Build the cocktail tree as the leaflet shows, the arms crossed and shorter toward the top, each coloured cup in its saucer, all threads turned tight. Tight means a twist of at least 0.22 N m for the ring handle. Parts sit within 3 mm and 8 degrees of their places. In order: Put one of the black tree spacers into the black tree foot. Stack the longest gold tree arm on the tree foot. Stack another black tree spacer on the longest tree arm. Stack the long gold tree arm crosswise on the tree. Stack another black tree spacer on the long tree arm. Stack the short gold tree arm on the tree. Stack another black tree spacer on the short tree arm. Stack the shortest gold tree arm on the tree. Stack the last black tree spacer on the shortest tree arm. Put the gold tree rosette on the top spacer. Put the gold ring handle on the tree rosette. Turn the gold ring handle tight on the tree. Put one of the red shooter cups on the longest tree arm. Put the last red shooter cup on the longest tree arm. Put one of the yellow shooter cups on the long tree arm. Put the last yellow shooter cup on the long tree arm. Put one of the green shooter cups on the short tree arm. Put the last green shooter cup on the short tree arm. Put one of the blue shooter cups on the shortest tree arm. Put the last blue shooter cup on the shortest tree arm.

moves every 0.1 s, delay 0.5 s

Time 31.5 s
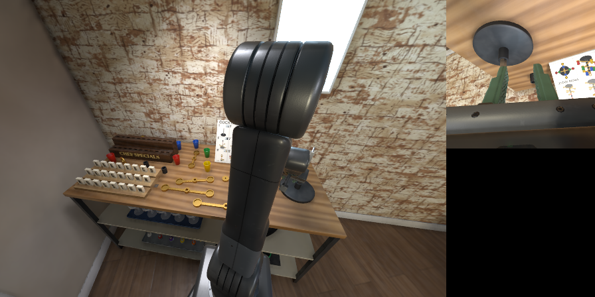C535 R575630371529586541418500557034e518513299 E509536

R451521499499519503500
R451522497499519503500
R452523496499518503500
R452524496499518504500
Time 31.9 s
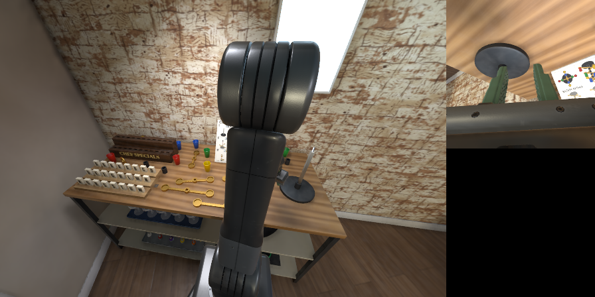C535 R556637372535589530434501575034e515513301 E509536

R453524496499519504500
R455523496498519504500
R456522496498519504500
R457521496499519505500
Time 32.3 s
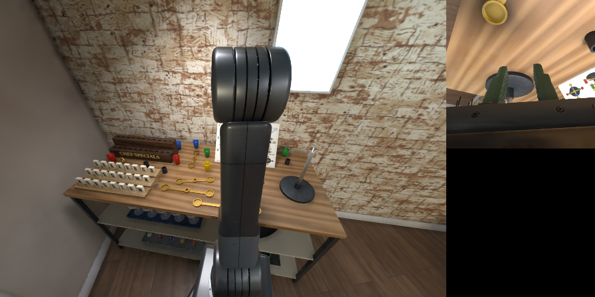C535 R535646371539590519456500590034e509515311 E509536

R458520496500519505500
R460519496500519504500
R464518496500517504500
R470515497500514504500
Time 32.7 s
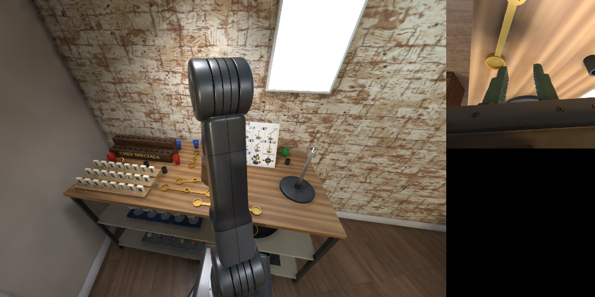C535 R518655369538592508479500598034e498519323 E509536

R479510498500510503500
R488505499500506502500
R495502499
hold
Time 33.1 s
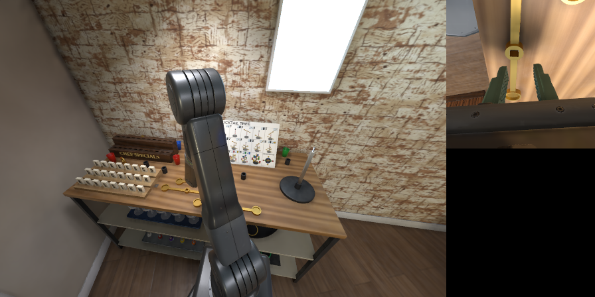C535 R501663367534594498506500600034e487525330 E509536

hold
hold
hold
R502500500
